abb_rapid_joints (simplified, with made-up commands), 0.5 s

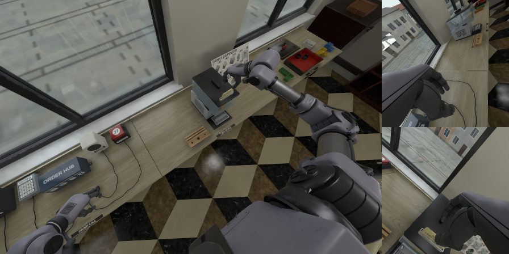R joints 0 66 112 58 -63 16, 494 -489 446, 1 0 -100, 99 11 1, 41, tips 15 18 124, 23 74 125, 5 74 125, -11 40 65, -27 38 58. L joints -19 58 117 70 -53 -28, 390 390 303, 0 1 -100, -71 71 0, 32, tips 15 -23 125, 23 -70 125, 5 -70 125, -11 -40 66, -27 -38 60. Torso joints 668. Base. Camera 208 -33 997, 32 -22 -92, -57 -82 0
T_ROB_R: MoveAbsJ [0.5,65.8,112.1,57.8,-62.7,15.7], v10, fine, tool0;
T_ROB_R: g_MoveTo 41.5;
T_ROB_R: Set_thumb [15.1,17.7,124.3];
T_ROB_R: Set_index [22.9,74.2,125.4];
T_ROB_R: Set_middle [5.0,74.2,125.5];
T_ROB_R: Set_ring [-11.3,39.8,64.5];
T_ROB_R: Set_little [-27.1,37.9,58.1];
T_ROB_L: MoveAbsJ [-18.5,58.5,117.4,70.0,-53.2,-27.7], v10, fine, tool0;
T_ROB_L: g_MoveTo 32.2;
T_ROB_L: Set_thumb [14.7,-23.1,124.6];
T_ROB_L: Set_index [22.6,-70.1,125.0];
T_ROB_L: Set_middle [5.0,-70.4,125.2];
T_ROB_L: Set_ring [-11.3,-40.4,65.6];
T_ROB_L: Set_little [-27.1,-37.8,59.7];
Set_torso [668.1];
Set_base [0.0,0.0,0.0];

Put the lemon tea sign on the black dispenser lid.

T_ROB_R: MoveAbsJ [-1.7,65.3,118.3,54.4,-64.9,21.5], v80, fine, tool0;
T_ROB_R: g_MoveTo 61.1;
T_ROB_R: Set_thumb [15.1,8.7,124.4];
T_ROB_R: Set_index [23.9,84.2,125.4];
T_ROB_R: Set_middle [5.0,84.2,125.5];
T_ROB_R: Set_ring [-11.4,40.0,65.7];
T_ROB_R: Set_little [-27.1,37.8,58.9];
T_ROB_L: MoveAbsJ [-18.6,58.5,117.5,70.0,-53.1,-27.7], v10, fine, tool0;
T_ROB_L: Set_thumb [14.6,-22.8,124.6];
T_ROB_L: Set_index [22.5,-70.2,124.9];
T_ROB_L: Set_middle [5.0,-70.1,125.2];
T_ROB_L: Set_ring [-11.5,-40.6,65.5];
T_ROB_L: Set_little [-27.4,-38.0,59.5];
Set_base [0.0,0.1,0.0];
